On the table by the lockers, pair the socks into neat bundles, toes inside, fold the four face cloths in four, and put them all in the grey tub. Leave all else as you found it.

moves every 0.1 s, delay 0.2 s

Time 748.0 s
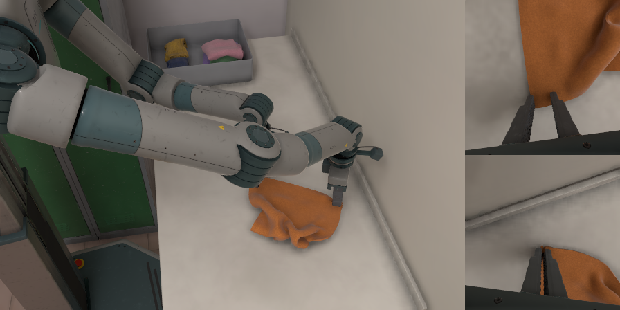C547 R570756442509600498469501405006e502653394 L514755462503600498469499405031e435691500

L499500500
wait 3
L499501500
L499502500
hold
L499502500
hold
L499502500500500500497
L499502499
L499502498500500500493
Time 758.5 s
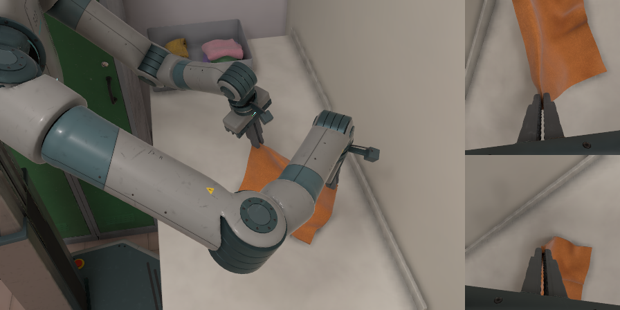C547 R558718430521594528447535423005e498641340 L514719469524595521431532435005e443684513

R479466494512513491500 L501466514509517489500
R478466494512514490500 L501467514509516488500
R477466495512514489500 L501467514508516487500
R476466495512514488500 L501467513508516486500
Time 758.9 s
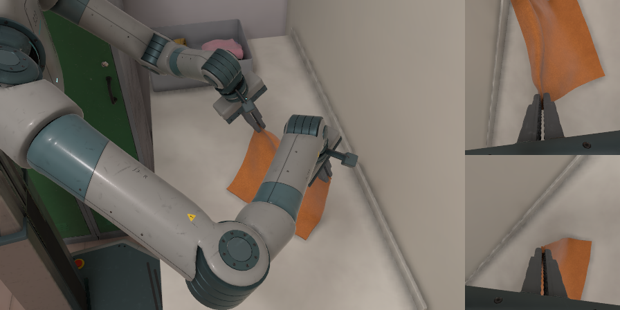C547 R553709428534587535441549436005e492640330 L515709473538589524425545452005e444681520

R475466496512513487500 L501466512507515485500
R475466496512513486500 L500466512507514485500
R475465496512513485500 L499466511506514484500
R476464496512512485500 L498465510506513484500
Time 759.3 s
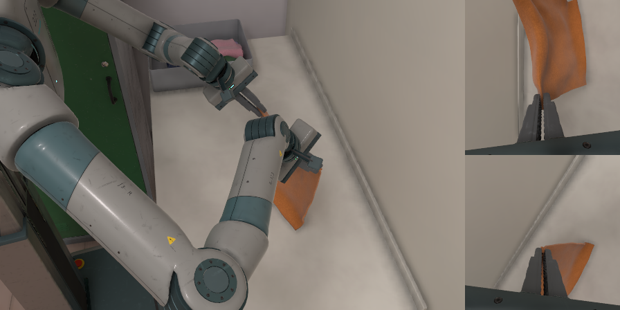C547 R545698426552576539440565452005e485642320 L516698477556580522427561469005e443678530

R476464497511511484500 L497464509505512484500
R478465497510510485500 L496465508504510486500
R481467498508509486500 L496468507503509487500
R485473498506507488500 L496474506503507490500
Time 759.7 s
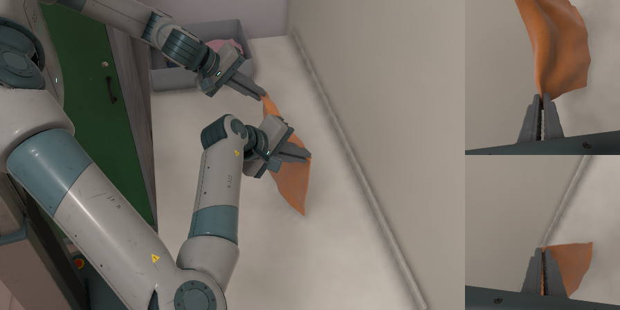C547 R537687425569561540448579469005e477646315 L516687480573567517436575484005e441675541

R489480499505505491500 L496480505502505492500e498491516
R493487500503503494500 L497487503e499494510
Le500496505
hold
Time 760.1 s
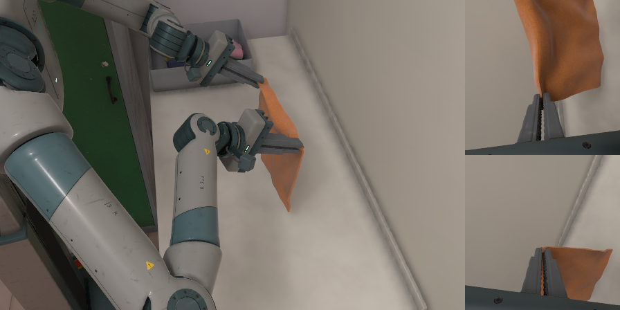C547 R532678424579548538457588479005e474651314 L515678482581557513444582491005e440671549

hold
hold
hold
hold
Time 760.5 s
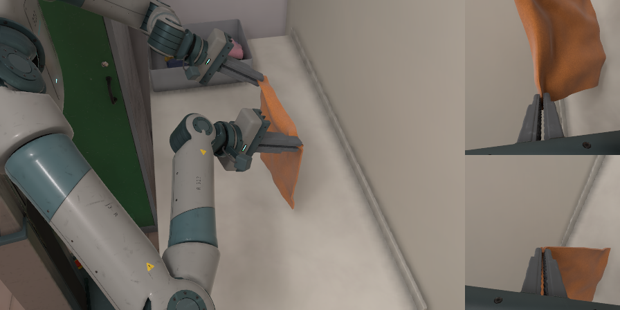C547 R532677424580547537458588480005e473652315 L515678482581557513444582491005e440671549

hold
hold
hold
hold
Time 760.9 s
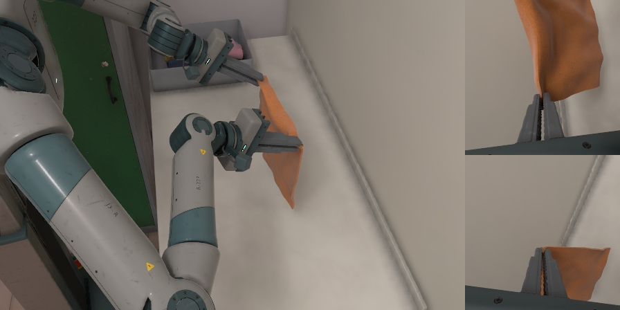C547 R532677424580547537458588480005e473652315 L515678482581557513444582491005e440671549

hold
hold
hold
hold
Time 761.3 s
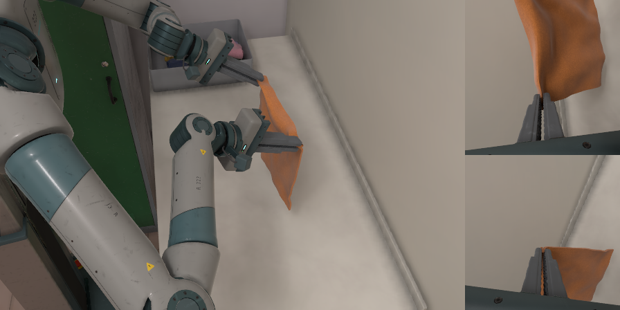C547 R532677424580547537458588480005e473652315 L515678482581557513444582491005e440671549

hold
hold
hold
hold
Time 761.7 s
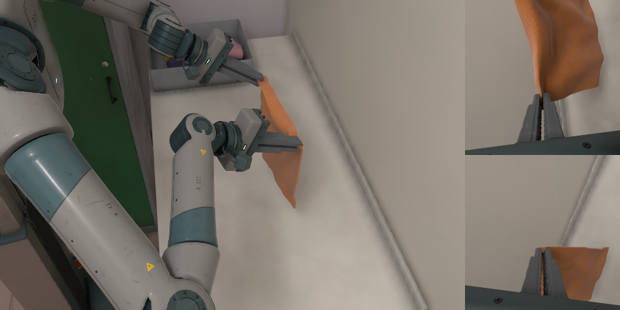C547 R532677424580547537458588480005e473652315 L515678482581557513444582491005e440671549

hold
hold
hold
hold
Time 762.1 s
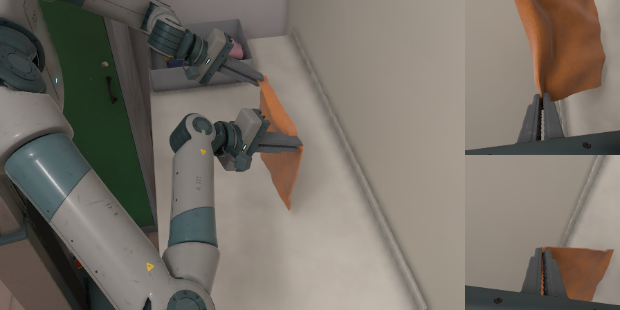C547 R532677424580547537458588480005e473652315 L515678482581557513444582491005e440671549

hold
hold
hold
hold
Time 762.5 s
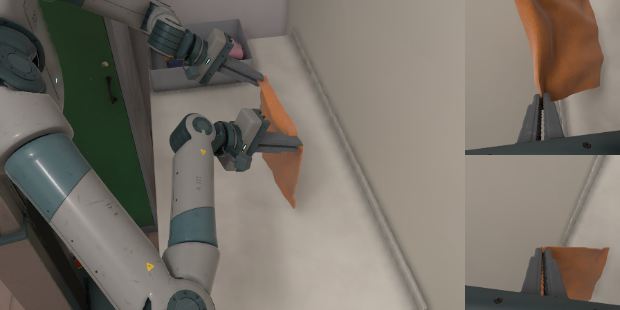C547 R532677424580547537458588480005e473652315 L515678482581557513444582491005e440671549

hold
hold
hold
hold
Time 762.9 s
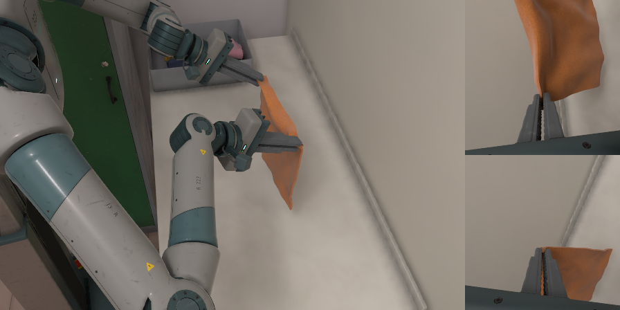C547 R532677424580547537458588480005e473652315 L515678482581557513444582491005e440671549

hold
hold
hold
hold
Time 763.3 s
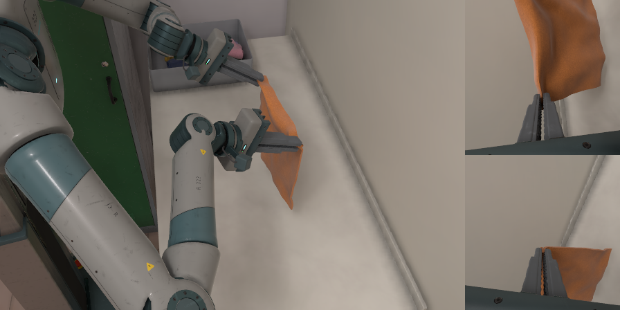C547 R532677424580547537458588480005e473652315 L515678482581557513444582491005e440671549

hold
hold
hold
R495501499501500498500 L496502498500499499500
R492503496502500496500 L493505495500498499500
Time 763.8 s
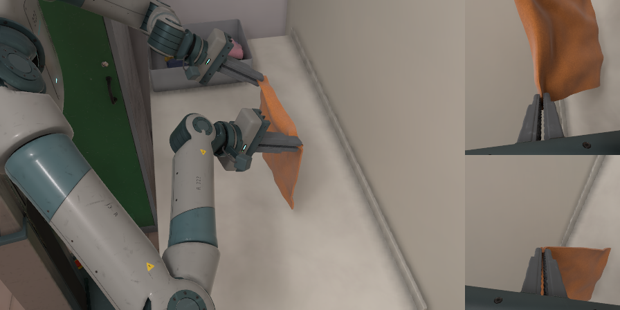C547 R532677424580547537458588480005e473652315 L515678482581557513444582491005e440671549

R487507491503500494500 L488510490500497499500
R483509488504500492500 L484512487501496499500
R481510487505500491500e476506483 L483514487501496500500
R482509488504500491500 L484513488501496500500
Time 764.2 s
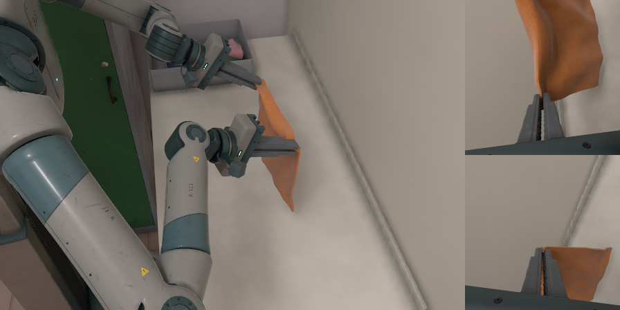C547 R530679422582543538462590482005e471653313 L513680480582556514445583489005e439673547

R486507491503500493500 L487510491
R489505494503500494500 L490508493500498500500
R493503497 L493505497
L496502499
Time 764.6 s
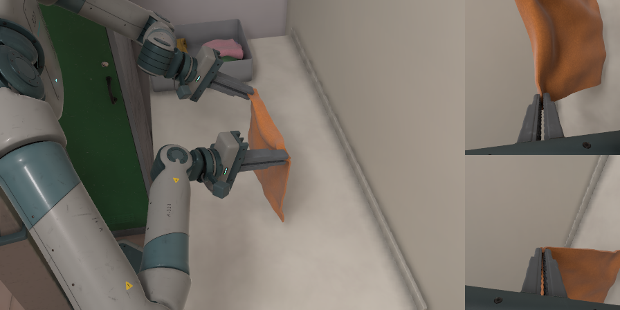C547 R524682418586532540471595486005e462655307 L508685476581556518445583488005e438678541

hold
hold
hold
hold
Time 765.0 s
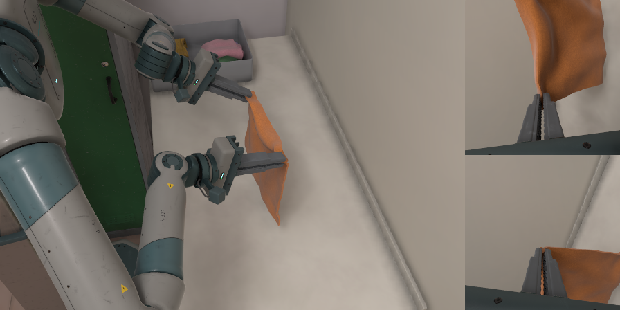C547 R524683418586531540472595487005e460656307 L507685475581556519445583488005e438678540

hold
hold
hold
hold
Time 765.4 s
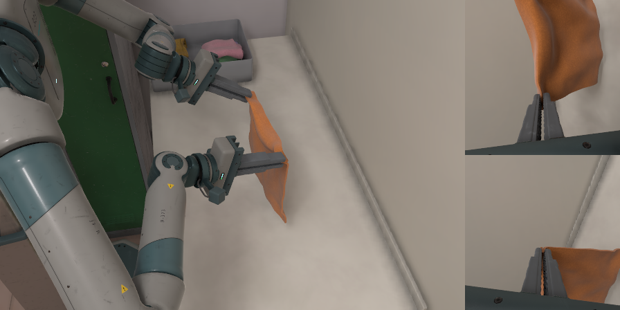C547 R524683418586531540472595487005e460656307 L507685475581556519445583488005e438678540

hold
hold
hold
hold
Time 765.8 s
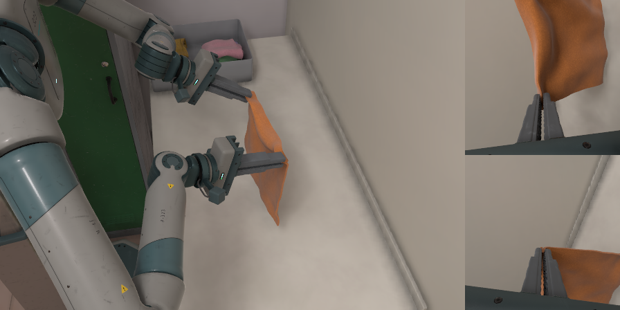C547 R524683418586531540472595487005e460656307 L507685475581556519445583488005e438678540

hold
hold
hold
hold
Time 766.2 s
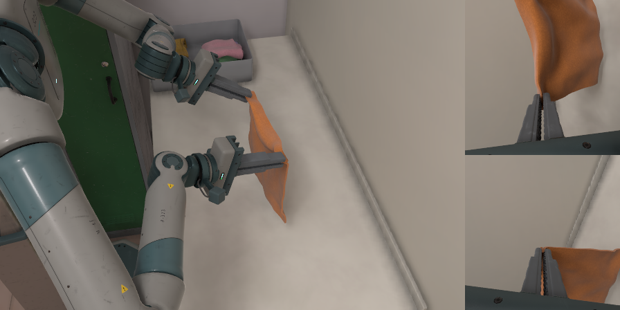C547 R524683418586531540472595487005e460656307 L507685475581556519445583488005e438678540

hold
hold
hold
hold
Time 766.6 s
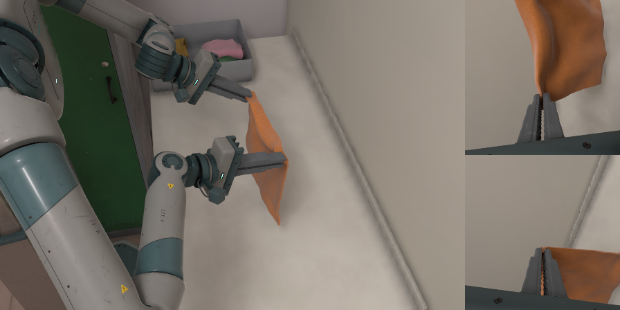C547 R524683418586531540472595487005e460656307 L507685475581556519445583488005e438678540

hold
hold
hold
hold
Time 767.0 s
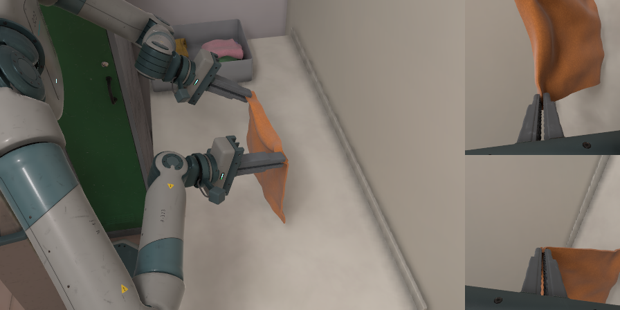C547 R524683418586531540472595487005e460656307 L507685475581556519445583488005e438678540

hold
hold
hold
hold
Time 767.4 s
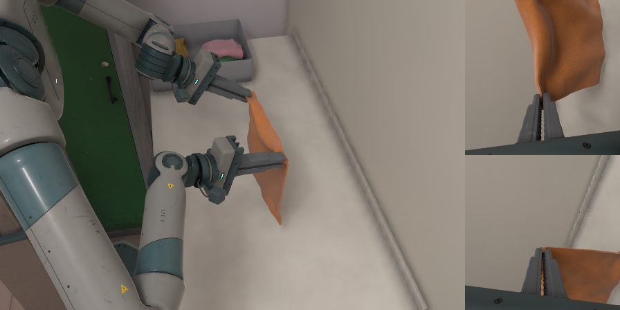C547 R524683418586531540472595487005e460656307 L507685475581556519445583488005e438678540

hold
hold
R499502500 L499502501
R501516501499500501500 L500516501
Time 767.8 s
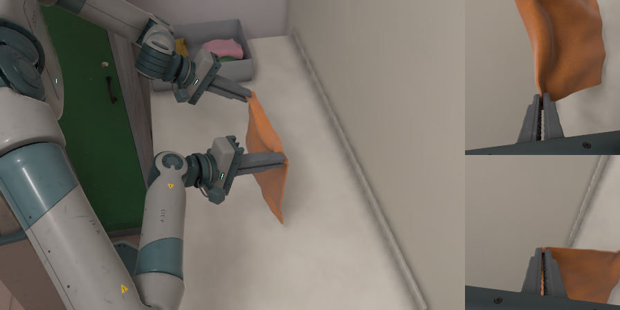C547 R524683418586531540472595487005e460656307 L507685475581556519445583488005e438678540

R505531502498500503500 L503532502
R516540507497500506500 L513541506
R528542510495500509500 L525542511e488503510
R536542513495500510500 L533541513e493499509
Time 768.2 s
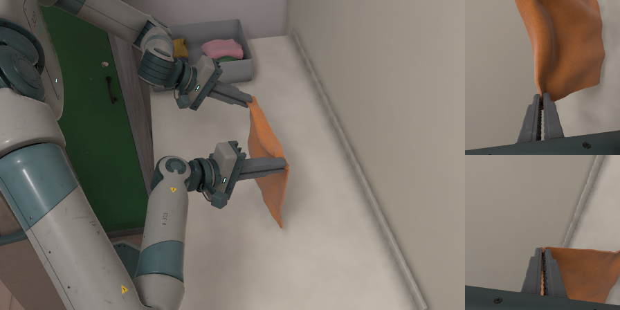C547 R526691418585534540469594485005e460658308 L509693476581556519445583488005e435681541

R538542514495500511500 L536542514e496499507
R537543513495500511500 L535543513e497500504
R535543512494500511500 L533543513e498501501
R534543512494500511500 L531542512e499501498
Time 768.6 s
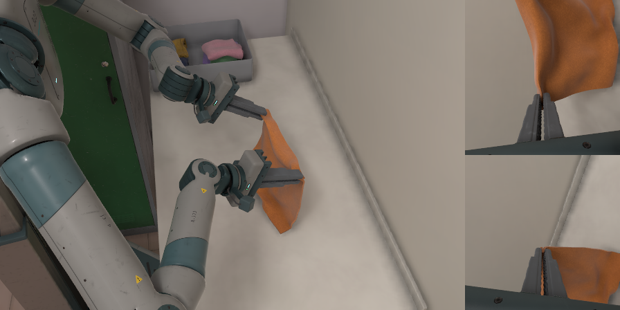C547 R537704422581544538460590481005e465660313 L519706479581556519445583488005e433681543

R533543512494500511500 L531542512499500501500e502501496
R533544512494500511500 L531542512498500505500
R534544512494500512500 L532541512496500510500
R534545512494500512500 L532541512496500513500
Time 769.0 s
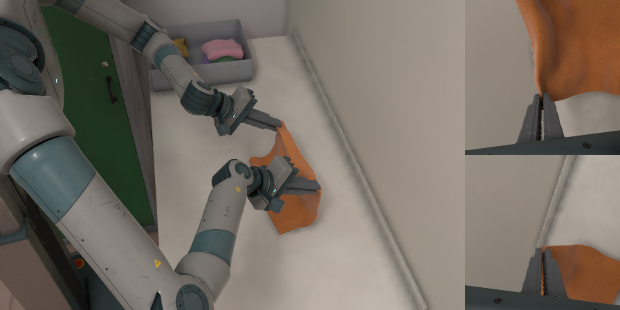C547 R550721426574558534448582475005e474663324 L532722483580557519444582487005e433681542

R532542512494500512500 L530538511495500514500
R521529508495500509500 L520527508
R510514504497500505495 L510513504
L501504501499501502500
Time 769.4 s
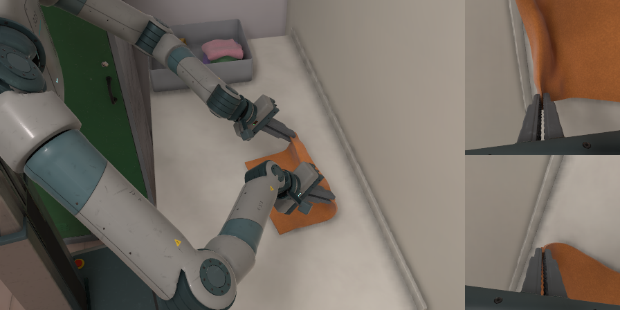C547 R561734429566568531439573471005e480663333 L542734486571568517434573484005e438680539

hold
hold
R499499501
hold
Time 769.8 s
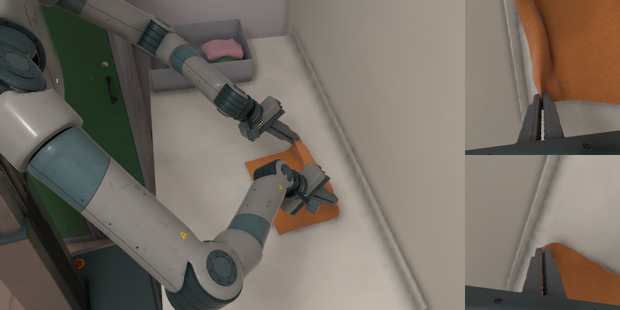C547 R562736429565570530437571470004e483663336 L543736486570570516432571484005e439679538

hold
hold
hold
R492496498500502500500 L493495499500498501500
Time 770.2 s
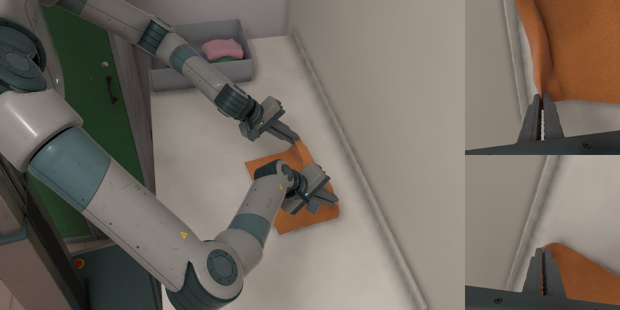C547 R562736430564570530437571470004e483663336 L543737487569570516432571484005e439679538

R485493496501504499500 L487492498499495502500
R474492494501506497500 L478490495499494502500
R467493491502506495500e482511487 L472491494500493501500
R462500490503504494500e477514485 L467499493501495498500
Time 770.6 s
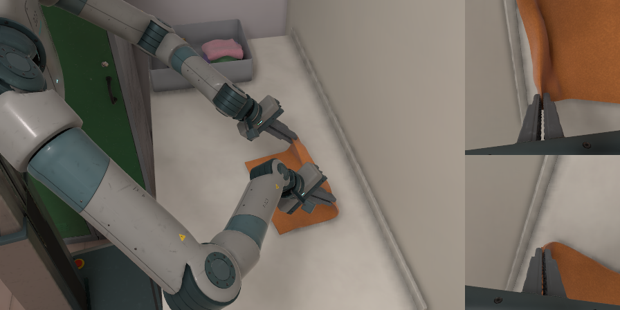C547 R559735429566569528436572472004e481664334 L540735486568571518431570481005e439679538

R461508490503502493500e474517485 L465508492502497496500
R461515491503501492500e470521486 L466516492502499493500
R463519491503500491500e467523488 L467520492503500491500e475519498
R466520492504500492500e468521490 L470521493503500491500e477517497
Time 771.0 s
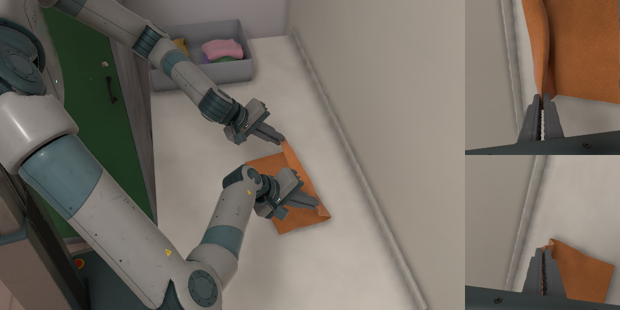C547 R546737425572564528441577476004e472669329 L529736483569569522435573479005e433684538

R471520493503500493500 L474519494502500493500
R477517494 L480517496
R483513496 L485513497501500498500
R490507498 L491508499
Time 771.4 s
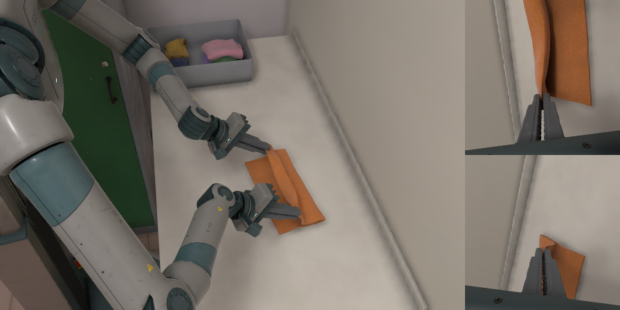C547 R537743423576557529447582479004e464674327 L521742482575562524441578481005e427688537

R495503500
hold
hold
R499499500501500499500
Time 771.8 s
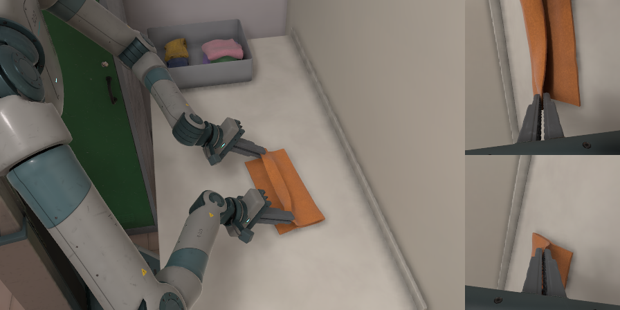C547 R534746422577556530448583479004e461677326 L519745481575561524441579482005e424690537

hold
hold
hold
hold
R499497501 L499498500
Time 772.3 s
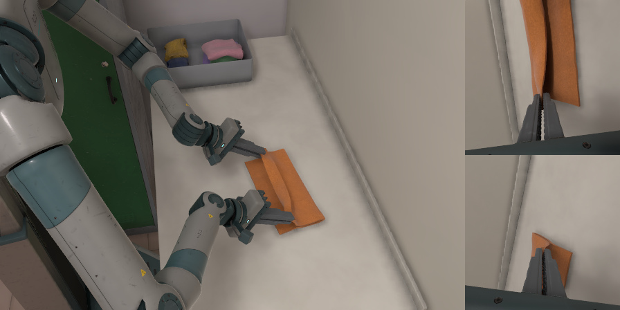C547 R534746422577556530448583480004e460677326 L518745481575561524441579482005e424690537

R498495501500500500527 L498496500500500500524
R493492499 L493493498
R487490496 L487490496
R478486493 L479486492
R472481492500500500510 L473481488500500499510
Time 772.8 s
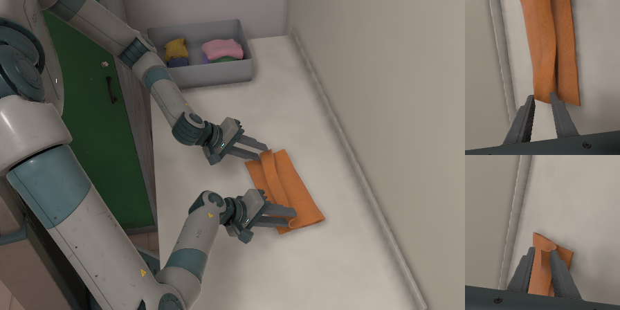C547 R534745422577556530448583480031e460677326 L518744481575562524441579482029e424690537

R469474491 L471475485
R471470491 L473470485
R478470494 L480471487e503500497
R485475496 L487475491
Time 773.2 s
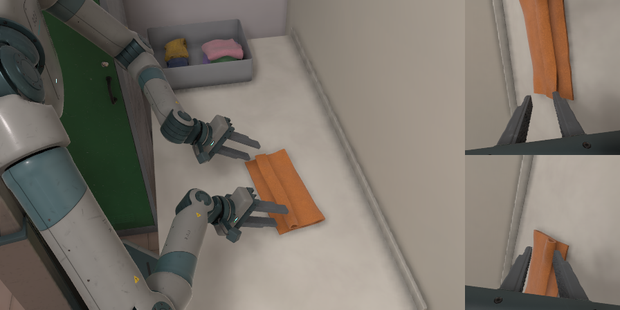C547 R526740420577556530448583480041e457675321 L510739477575561524442579482039e421692537

R492483499 L493483495
hold
hold
R498498500
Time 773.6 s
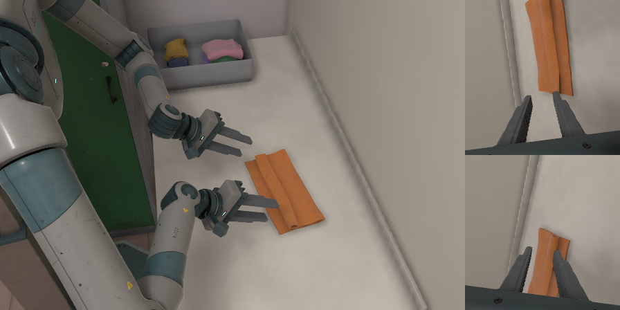C547 R520731418577556530448583480041e456672317 L505731474576561524442579482039e422692536

hold
hold
hold
hold
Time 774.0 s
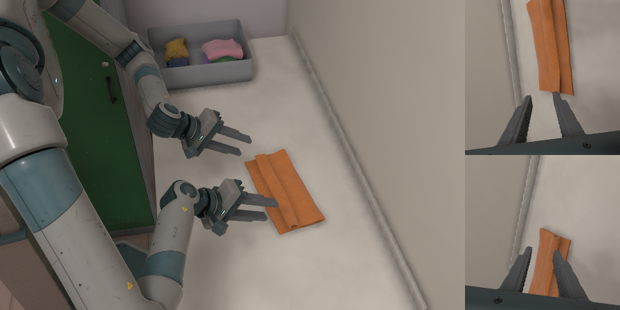C547 R520730418577556530448583480041e456671317 L505730474575561524442579482039e422692536

L500500501499499500500
L501501500496497501500e505497500
L504503499492494502500e510494499
L507504498487491503500e515491500
L509505497483487503500e520488499
L510506495479483504500e524485499
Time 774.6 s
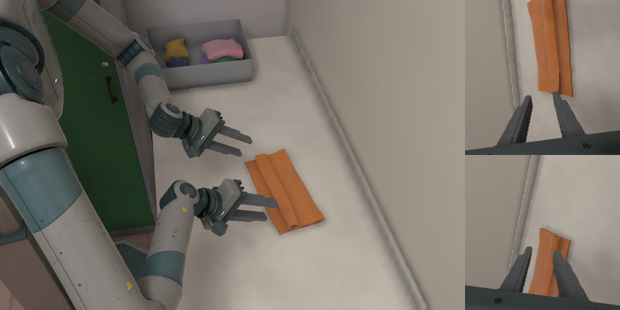C547 R520730418577556530448583480041e456671316 L506730473574563524442578477039e423691536

L511505494476480505500e528482498
L511504493474477506500e530480498
L511502493474474507500e531478497
L510500492474472508500e532476497
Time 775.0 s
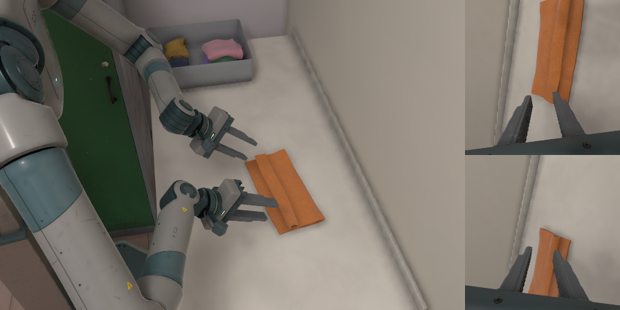C547 R520731418577556530448583480041e456671317 L509733472567571522444567451039e430687535

L508497491475472508500e531475496
L506495491477472508500e529475497
L505493491480474507500e525477497
L503493492483476507500e522479497
